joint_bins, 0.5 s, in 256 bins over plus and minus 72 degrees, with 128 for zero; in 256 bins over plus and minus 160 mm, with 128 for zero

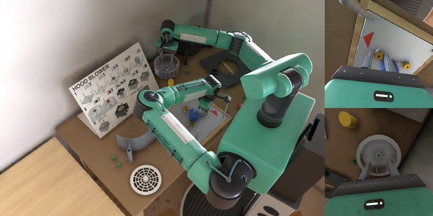R joints 64 44 -59 77 -111 97 100, 686 -373 86, 0 0 -100, 96 27 0, 48. L joints 91 -16 -110 96 89 -69 -66, 343 -208 38, 0 0 -100, -3 100 0, 34. Torso joints 617. Base. Camera 52 632 1277, 32 -48 -81, -83 -55 0

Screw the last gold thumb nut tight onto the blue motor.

127 127 130 128 126 129 128 112 127 128 128 128 127 128 231 78 129 128 128 128
